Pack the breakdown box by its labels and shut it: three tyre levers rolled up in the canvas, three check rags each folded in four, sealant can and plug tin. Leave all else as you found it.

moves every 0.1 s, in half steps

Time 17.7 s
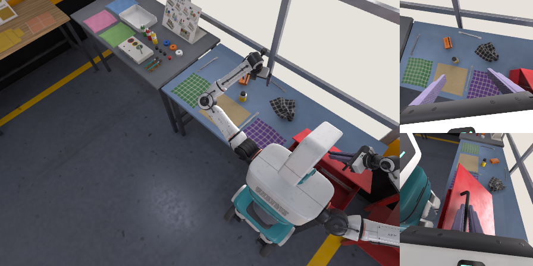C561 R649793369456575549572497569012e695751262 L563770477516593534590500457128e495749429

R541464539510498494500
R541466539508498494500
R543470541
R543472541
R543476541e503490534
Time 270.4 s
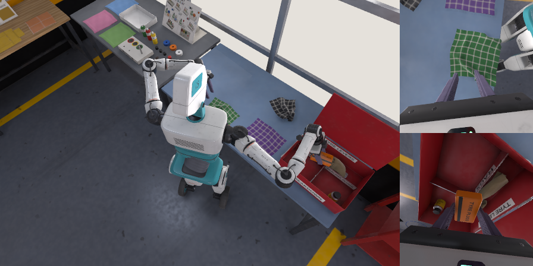C561 R655837382541589478546500589065e582781336 L496840510522597486449500414050e408761507

R551530420500528500500
R546542424500528500500
R542546435500526498500
R536546445498524498500e516512513
R527538457498518498500
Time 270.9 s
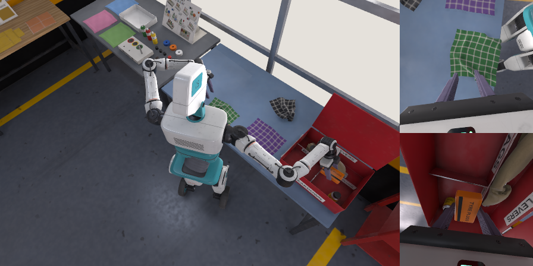C561 R669848359533589468569500572065e585782339 L496840510522597486449500414050e408761507

R521528469500512498500
R511514484500508498500
hold
R500498500500500500500
hold
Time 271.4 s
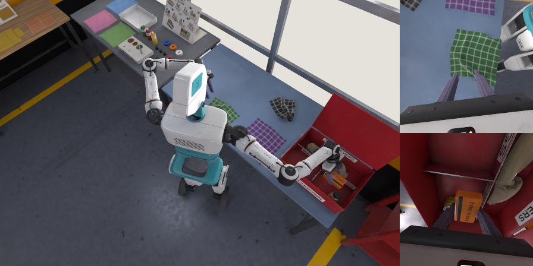C561 R672852355532588465574500567065e587783340 L496840510522597486449500414050e408761507

hold
R500526500
R500554500
R500564500e508516506
R498562500e508518506
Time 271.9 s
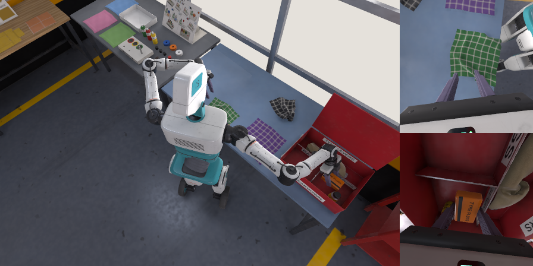C561 R672861354532588465574500567065e588784341 L496840510522597486449500414050e408761507

R498560500e510512508
R500556498e508510510 Le498502500
R500534500
R500510500
hold
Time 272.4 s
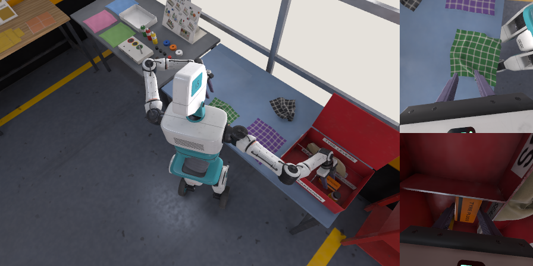C561 R672872354532588465574500568065e589787343 L496840510522597486449500414050e408761507

hold
R498502498500500500510
R498502498500500500508
hold
hold
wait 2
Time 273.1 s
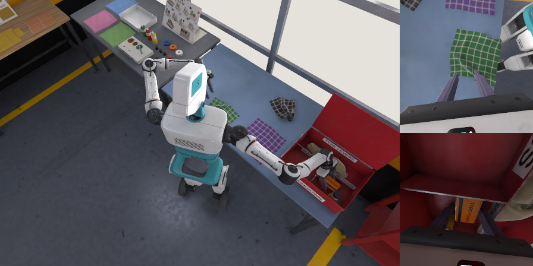C561 R672873354532588465574500568073e589787342 L496840510522597486449500414050e408761507

R494480506
R488460514
R481440521e484492487
R473428527500498502500
R467426533502492504500
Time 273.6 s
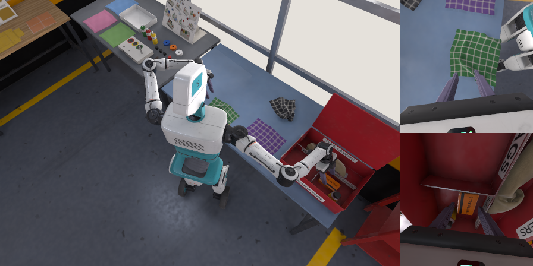C561 R667858359532589466572500569073e586784339 L496840510522597486449500414050e408761507

R461430539504486506500
R455434542506480508500e479492483
R451436544506478510500e477494483
R451438546508478510500e482494487
R453440544506478510500e488500490
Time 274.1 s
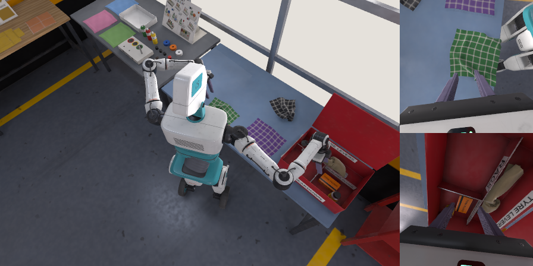C561 R656842370531592477560500580073e580781334 L496840510522597486449500414050e408761507

R463452535504482508500
R475470525504488506500
R486486512502494504500
hold
hold
hold
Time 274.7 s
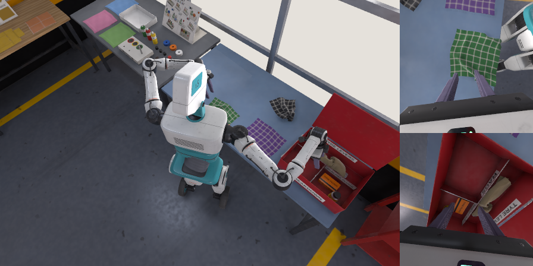C561 R650834375530594482551500586073e579781333 L496840510522597486449500414050e408761507

R483500519502498504517e506514504 Le498510498
R463500539504498508500
R444500560504498512500
R432500572506496514500e517478515
R426502576507496516500
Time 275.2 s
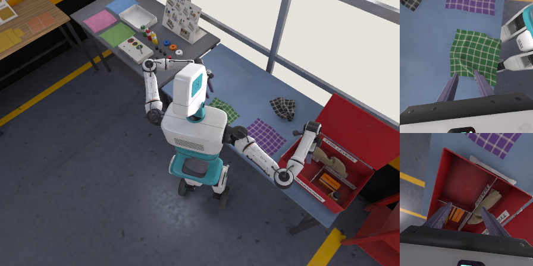C561 R640834386524596486550501587090e581781336 L496840510522597487449500414050e408762506

R425500579507496516500e525482523
R425500579507494516500e525480523
R424502577509494516500
R425502579509496516500
R425500579507496516500
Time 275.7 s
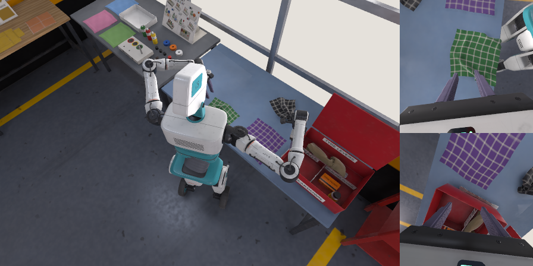C561 R618834409510599493545502589090e589777343 L496840510522597487449500414050e408762507

R425500579507496516500
R425500579509496516500
R424500577509496516500e540518555
R424500577507496516500
R425500579507496516500
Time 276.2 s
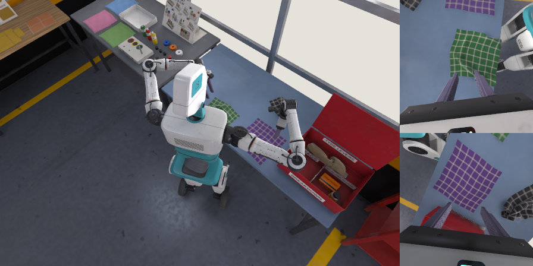C561 R599834428497600499542502591090e600781357 L496840510522597487449500414050e408762506

R425498579509496516500
R424498577509496516500
R424498577509494516500
R427498578507494516500
R427498578507496516500
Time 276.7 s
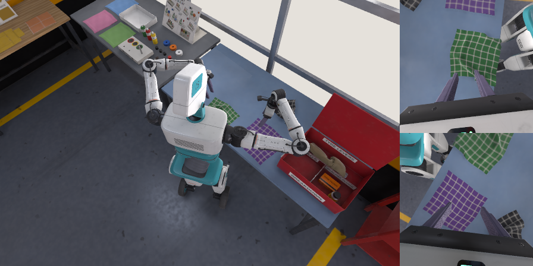C561 R576834452482598505537502593090e609786379 L496840510522597487449500414050e408762506

R424500577509496516500
R424498577509496516500e509514578
R426498576509496516500e503510578
R426498576509496516500
R432498570506496514500
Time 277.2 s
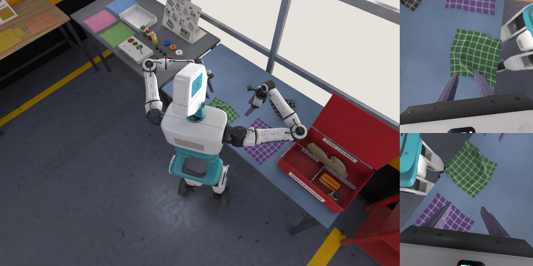C561 R556833474467594510533501594090e611791403 L496840510522597487449500414050e408762507

R440498562506496512500
R452498550506498510500
R463498537506500508500
R481500521
R494500506502500502500
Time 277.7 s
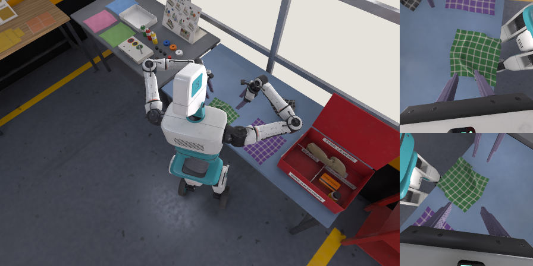C561 R544833486460591513531500595090e609793416 L496840510522597487449500414050e408762507

hold
hold
hold
B500500501
B499500505
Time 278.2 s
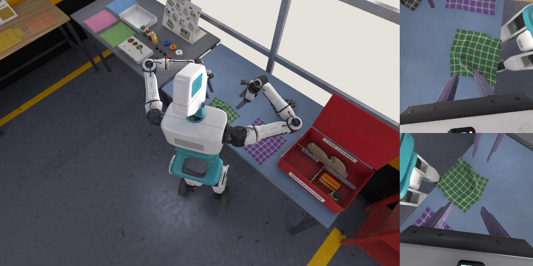C561 R544833486460591513531500595090e609794415 L496840510522597487449500414050e408762506

B498500512
B496500522
L498500500 B494500531
R498500500 B493500539
B492500547
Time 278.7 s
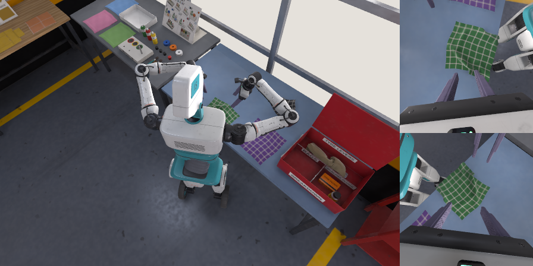C561 R535833490459591510522500598090e606794426 L485840510523597489457500410050e398762498

R498500502 B491499554
L498500500 B489499560
B488499566
B487499571
R500500500500498500500 B487499575
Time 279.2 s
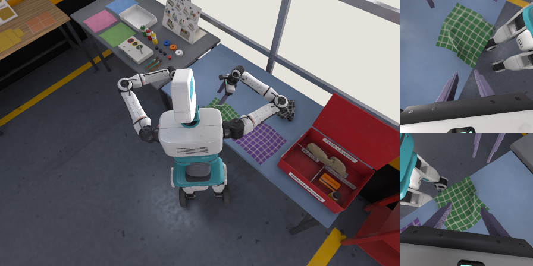C561 R509833497458591498495500600090e596794451 L455840502526597495483500402050e376762471

R500500500 L500500500 B487499578
B486499580
B486499580
B486499580
B486499579
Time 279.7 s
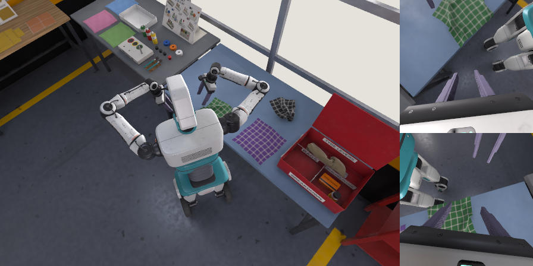C561 R477833496460591485464500593090e574794479 L424840485526596503513500401050e359762431

B486499576
B487499573
B488499569
B489500564
B490500557
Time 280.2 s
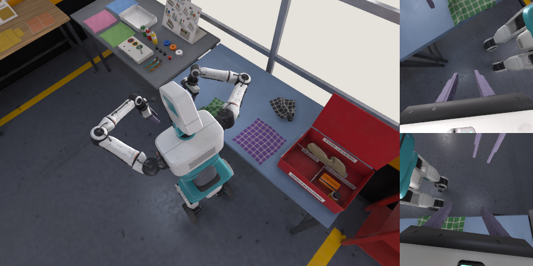C561 R451833487466591475441500581090e548794497 L403840463524596510539500408050e354762392

B491500551
B492499544
R502500502 L502500502 B494499535
R502500502500502500500 B496500526
B497500518
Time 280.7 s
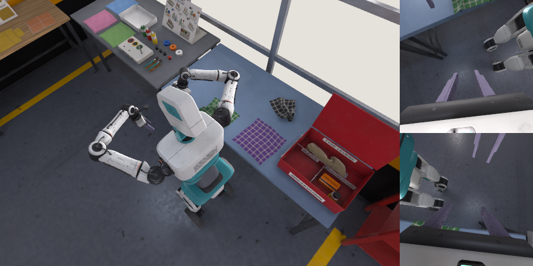C561 R439833480470591471431500572090e532794504 L395840449522597513551500414050e357762371

R500500500 B498500510
R502500500 B497500503
B490500499
B480500499
L504498498 B469500500
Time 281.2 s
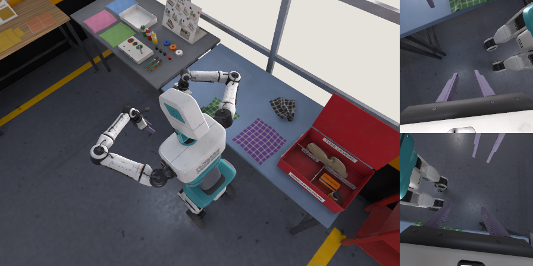C561 R443833475470591470430500572090e534794501 L399840444523597513552500415050e360762366

B460500501
B452500501
B446500500
B441500500
B437500500
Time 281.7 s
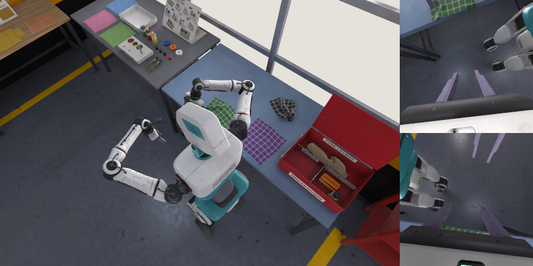C561 R463833455470591470430500571090e553794482 L419840423522597513552500415050e379762346

B434500501
B433500501
B434500500
B437500500
B441500500
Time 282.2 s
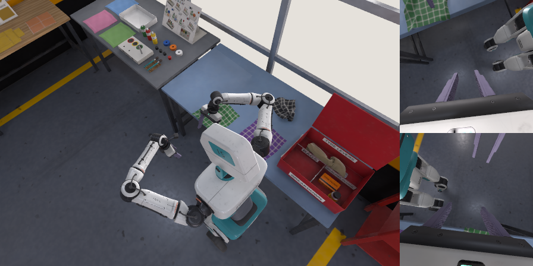C561 R488833429470591470430500571090e578794456 L445840397522597514553500415050e405762320

B446500500
B452500500
B460500501
B468500501
B478500500
